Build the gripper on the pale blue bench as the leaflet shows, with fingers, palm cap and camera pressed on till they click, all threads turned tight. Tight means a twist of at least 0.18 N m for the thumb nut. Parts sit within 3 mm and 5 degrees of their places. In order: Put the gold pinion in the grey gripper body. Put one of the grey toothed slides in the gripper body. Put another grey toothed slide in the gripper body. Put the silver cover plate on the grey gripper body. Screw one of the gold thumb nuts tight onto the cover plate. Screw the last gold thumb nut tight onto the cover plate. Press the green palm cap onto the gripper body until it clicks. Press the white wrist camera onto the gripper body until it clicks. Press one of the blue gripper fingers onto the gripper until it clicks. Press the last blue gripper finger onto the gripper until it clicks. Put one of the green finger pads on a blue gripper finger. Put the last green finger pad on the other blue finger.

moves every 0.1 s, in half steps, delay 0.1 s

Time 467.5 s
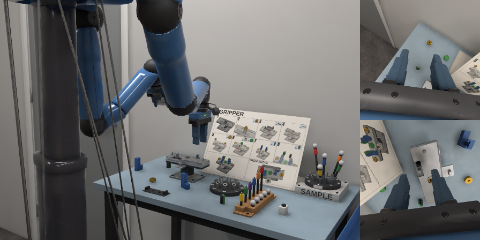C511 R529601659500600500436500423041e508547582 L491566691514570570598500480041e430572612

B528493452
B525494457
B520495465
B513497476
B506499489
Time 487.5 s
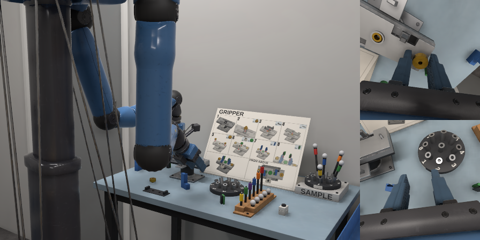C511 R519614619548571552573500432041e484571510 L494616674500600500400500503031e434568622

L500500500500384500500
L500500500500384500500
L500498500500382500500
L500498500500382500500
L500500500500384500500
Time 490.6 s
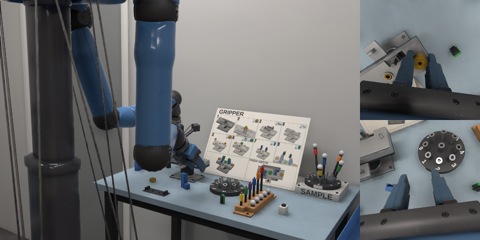C511 R519614619548571552573500432041e484571510 L494616674500600500499500600024e434568622

L503500500502616499500
L503500500502618499500
L503500500500618500500
L503500500500616500500
L503500500502616499500
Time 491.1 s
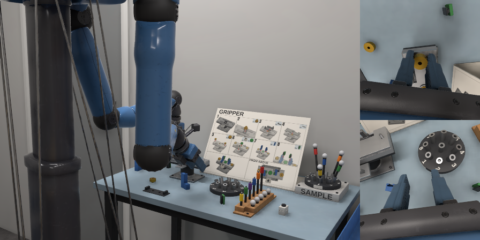C511 R519614619548571552573500432041e484571510 L494616674500600500590500544024e434568622

L502500499500618500500
L502498499500618500500
L502498499500608500510
L500498500500566500507
L500498500502522499500
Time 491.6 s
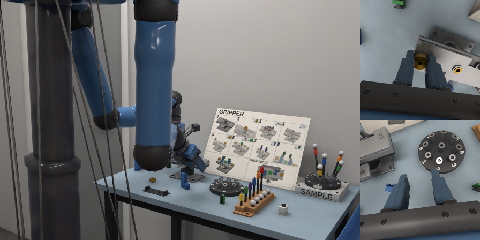C511 R519614619548571552573500432041e484571510 L494617674500600500583500445024e434568622

L500498500502504499500
hold
hold
L500502500
hold
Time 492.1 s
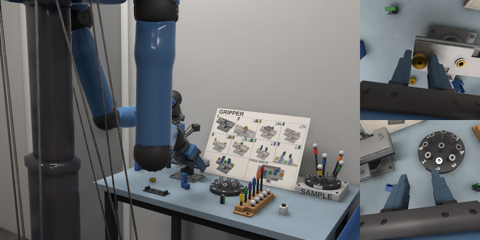C511 R519614619548571552573500432041e484571510 L494616674501600501581500441031e434568621

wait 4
L497498500
hold
hold
hold
L500500500498450501500
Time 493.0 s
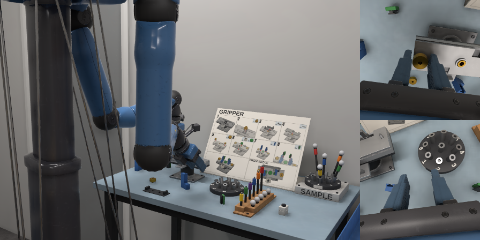C511 R519614619548571552573500432041e484571510 L494616674501600501581500441031e434568621

L500500500500400500500
L500500500500386500500
L500498500499384498500
L500498500500382500500
L500500500500384500500
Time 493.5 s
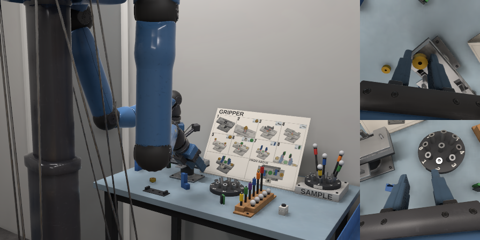C511 R519614619548571552573500432041e484571510 L494616674501600500595499530031e434568621

L500500500500384500500
L500500500500384500500
L500500500500382500500
L500498500499382498500
L500498500499384498500
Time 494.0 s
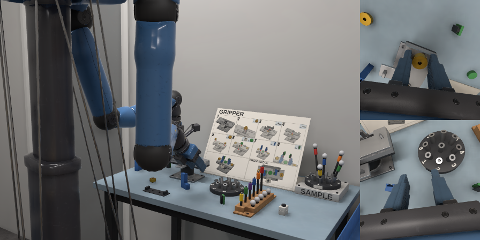C511 R519614619548571552573500432041e484571510 L494616674500600500514500599031e434568622

L499500498500384500500
L499500498500384500500
L500500500500384500500
L500500500499382498500
L500500500499382498500
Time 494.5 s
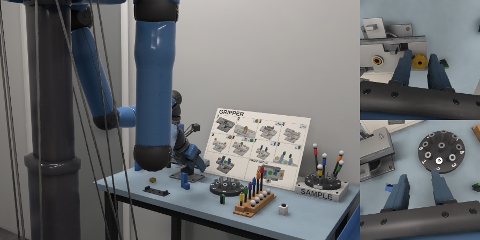C511 R519614619548571552573500432041e484571510 L494616674500600501417500556031e434568621

L500500500500384500500
L500498500500384500500
L500498500500382500500
L500500500499384498500
L500500500499384498500
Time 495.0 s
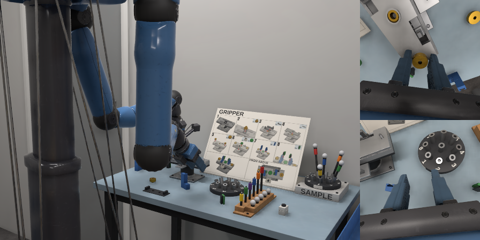C511 R519614619548571552573500432041e484571510 L494616674500600500414500449031e434568622

L500500500500382500500
L500498500500382500500
L499498498500384500500
L499500498500384500500
L500500500500392500482
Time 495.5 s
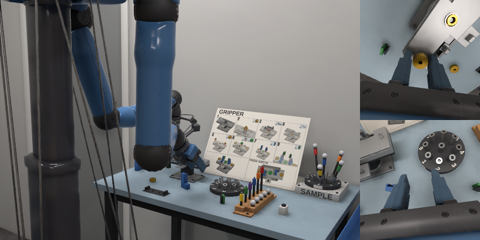C511 R519614619548571552573500432041e484571510 L494616674500600500508500400031e434568622

L500500500500434500500
L500500500500478500500
hold
hold
hold
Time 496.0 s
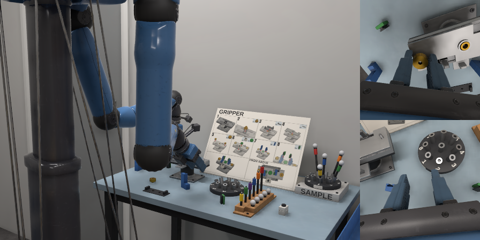C511 R519614619548571552573500432041e484571510 L494616674500600500547500412024e434568622

hold
hold
L500498500500550500500
L500498500500600500500
L500498500502614499500
L500498500500616500500
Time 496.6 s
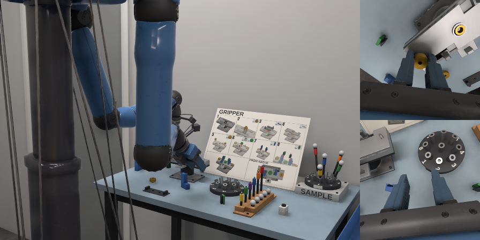C511 R519614619548571552573500432041e484571510 L494616674500600500489500401024e434568621

L500498500500616500500
L500498500500616500500
L500498500500616500500
L500498500500618500500
L500498500500618500500
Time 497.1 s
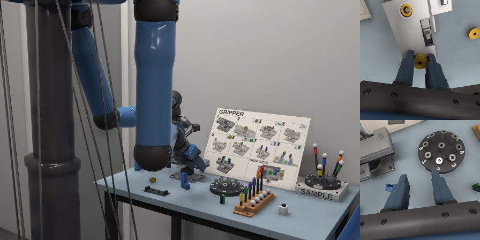C511 R519614619548571552573500432041e484571510 L494617674500600500406500466024e434568622

L500498500500616500500
L500498500502616499500
L500498500502618499500
L500498500500618500500
L500498500501616502500
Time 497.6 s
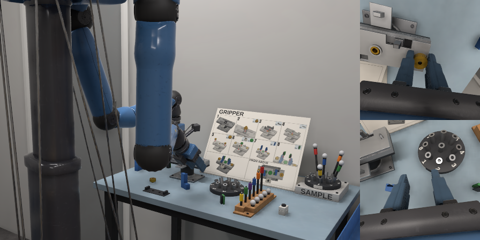C511 R519614619548571552573500432041e484571510 L494617674500600500429500570024e434568622

L500498500501616502500
L500498500500616500500
L500498500500616500500
L500498500502618499500
L500498500502618499500
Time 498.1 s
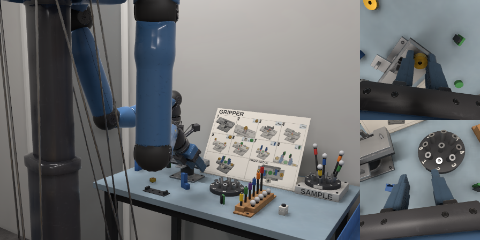C511 R519614619548571552573500432041e484571510 L494617674500600500532500595024e434568622

L500498500503616500500
L500498500503616500500
L500498500500616500500
L500498500500616500500
L500498500500618500500
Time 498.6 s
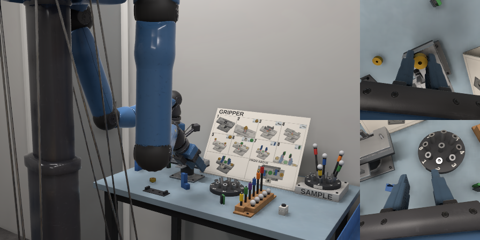C511 R519614619548571552573500432041e484571510 L494617674500600500599500513024e434568622

L500498500500618500500
L500498500500608500510
L500498500502566499507
L500498500502522499500
L500498500500504500500
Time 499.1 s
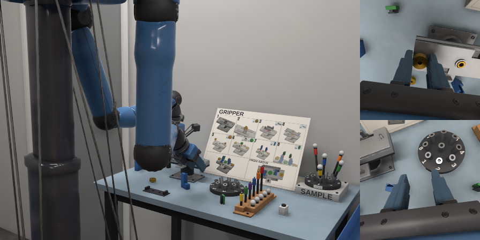C511 R519614619548571552573500432041e484571510 L494616674501600501581500442031e434568621

hold
hold
hold
hold
L499500498500450500500
L499500498500400500500
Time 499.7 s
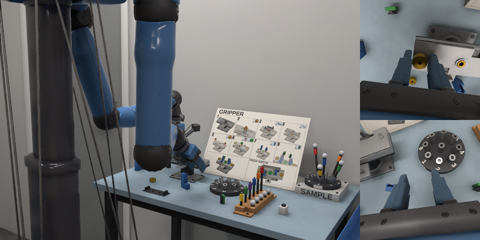C511 R519614619548571552573500432041e484571510 L494616674500600500589500455031e434568621

L500500500500384500500
L500500500500384500500
L500500500500384500500
L500500500499384498500
L500498500499384498500
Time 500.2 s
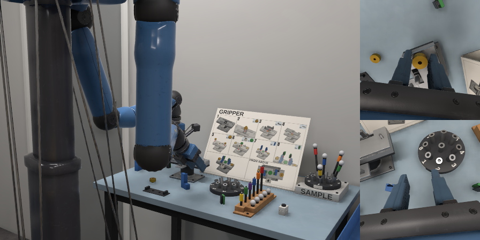C511 R519614619548571552573500432041e484571510 L494617674500600500580499560031e434568621

L500498500500382500500
L500500500500382500500
L500500500500384500500
L500500500499384498500
L500500500499384498500
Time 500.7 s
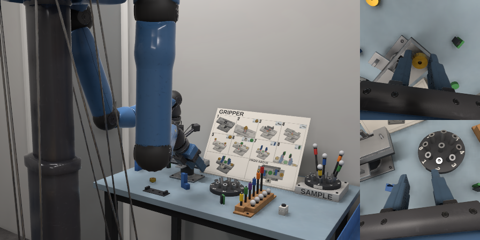C511 R519614619548571552573500432041e484571510 L494617674500600501481499598031e434568621

L497500500500384500500
L499498498500384500500
L500498500499382498500
L500500500499382498500
L500500500500384500500
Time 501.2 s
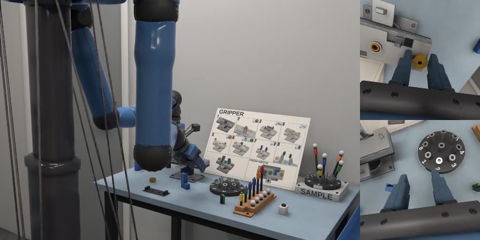C511 R519614619548571552573500432041e484571510 L494617674500600501403500525031e434568621

L500500500500384500500
L500500500499384498500
L500498500499384498500
L500498500500384500500
L500500500500382500500
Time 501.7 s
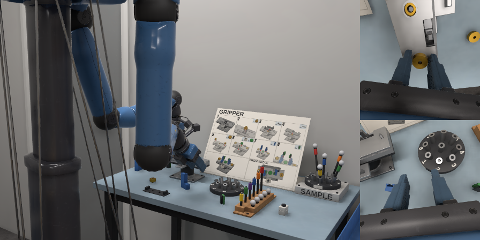C511 R519614619548571552573500432041e484571510 L494616674500600500435500424031e434568622

L500500500500382500500
L500500500500384500500
L500498500500384497500
L500498500500392497482
L499500498500434500500
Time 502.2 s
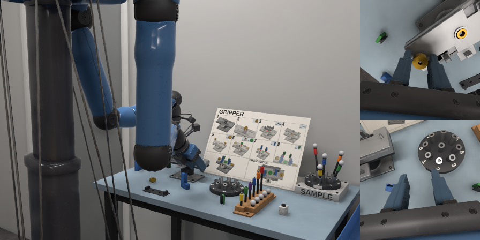C511 R519614619548571552573500432041e484571510 L494616674501600501538500407031e434568621

L499500498498476501500
L500500500500496500500
hold
hold
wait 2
L500500500500550500500
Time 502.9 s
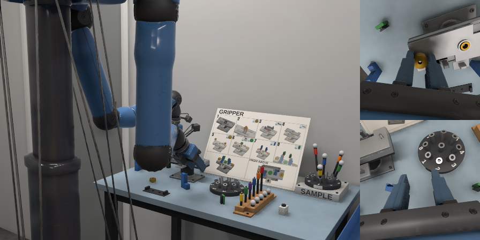C511 R519614619548571552573500432041e484571510 L494617674500600500547500412023e434568621

L500500500500600500500
L500500500500616500500
L500500500501616502500
L500500500501616502500
L500500500500616500500
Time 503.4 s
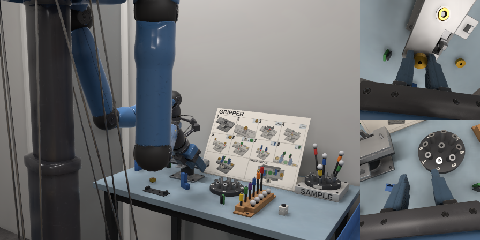C511 R519614619548571552573500432041e484571510 L494617674500600500447500415024e434568621

L500500500500618500500
L500500500500618500500
L500500500500616500500
L500500500501616502500
L500500500501616502500
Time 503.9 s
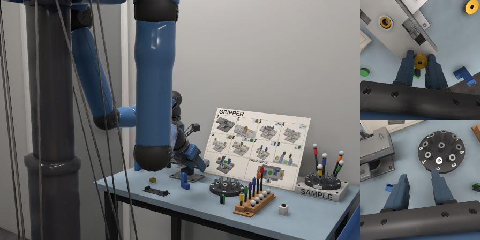C511 R519614619548571552573500432041e484571510 L494617674500600500401500510024e434568622

L500500500500618500500
L500500500500618500500
L500500500500616500500
L500500500500616500500
L500500500502616499500
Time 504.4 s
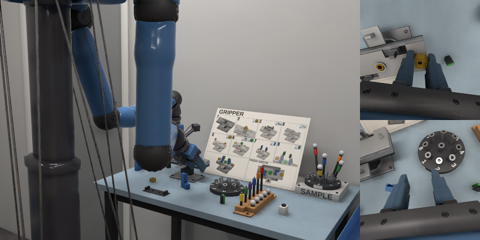C511 R519614619548571552573500432041e484571510 L494617674500600500466500594023e434568622

L500500500502618499500
L500500500501618502500
L498500501501616502500
L498500501502616499500
L498500501502616499500
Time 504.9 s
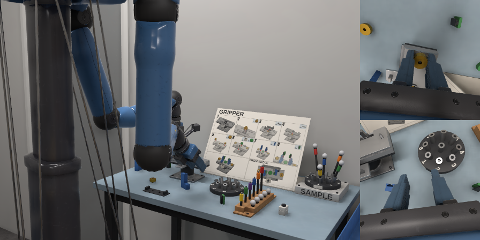C511 R520614619548571552573500432041e484571510 L494617674500600500570500571024e434568622

L500500500502616499500
L500500500502618499500
L500500500502618499500
L500500500502616499500
L500498500502608499510
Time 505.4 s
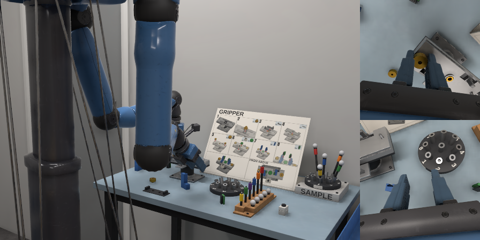C511 R519614619548571552573500432041e484571510 L494617674500600500595500468023e434568622

L500498500502568499507
hold
hold
L500500500500500500500
hold
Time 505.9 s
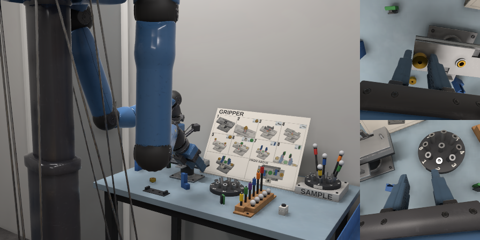C511 R519614619548571552573500432041e484571510 L494617674500600500581500441030e434568621

hold
hold
hold
L500500500500450500500
L500500500500400500500
L500498500500386500500
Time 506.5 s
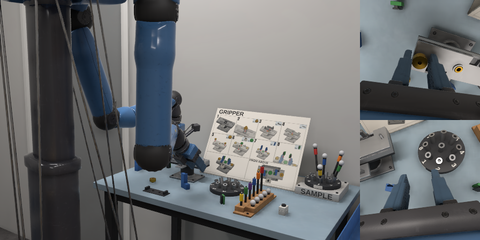C511 R519614619548571552573500432041e484571510 L494617674500600500597500475030e434568622

L500498500500384500500
L500500500500382500500
L500500500500384500500
L499500498500384500500
L499500498499384498500
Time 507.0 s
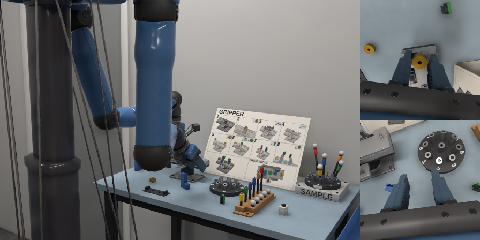C511 R519614619548571552573500432041e484571510 L494617674500600501565500576030e434568621

L500500500499384498500
L498498501500382500500
L500498500500382500500
L500500500500384500500
L500500500499384498500
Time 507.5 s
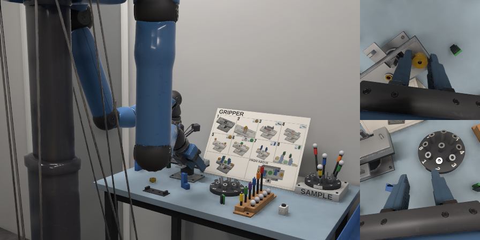C511 R519614619548571552573500432041e484571510 L494617674500600501459499591030e434568621

L500500500499384498500
L499500498500384500500
L500500500500384500500
L500500500499382498500
L500498500499382498500
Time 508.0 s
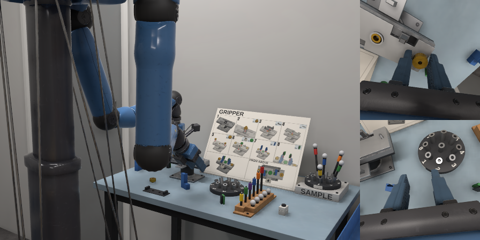C511 R519614619548571552573500432041e484571510 L494617674500600500400500503030e434568621

L500498500500384500500
L500500500500384500500
L500500500499384498500
L500500500499384498500
L499500498500382500500
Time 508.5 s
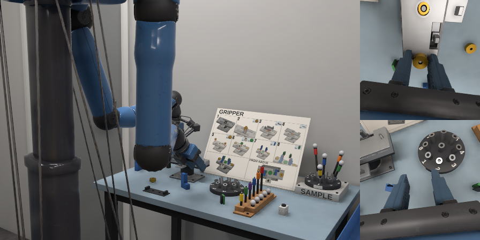C511 R519614619548571552573500432041e484571510 L494617674500600500453500412030e434568622

L499498498500382500500
L500498500500384500500
L500500500500392500482
L500500500500432500500
hold
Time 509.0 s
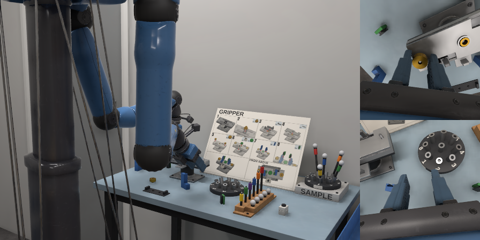C511 R519614619548571552573500432041e484571510 L494617674500600500546500411030e434568621

hold
L500500500500500500500
hold
hold
hold
L500500500500550500500
